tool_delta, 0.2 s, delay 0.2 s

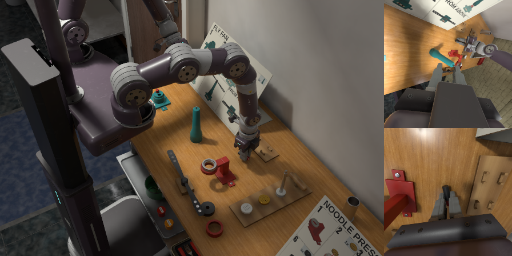R 204 1297 1089, 1 100 0, 68 -1 73, 13. L -15 1075 1329, 43 71 -56, 44 -70 -56, 28. Base. Camera 2121, 0 72 69, 100 0 0

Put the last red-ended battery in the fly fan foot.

R540504442497507503488 L501502506500500500500 B500500500
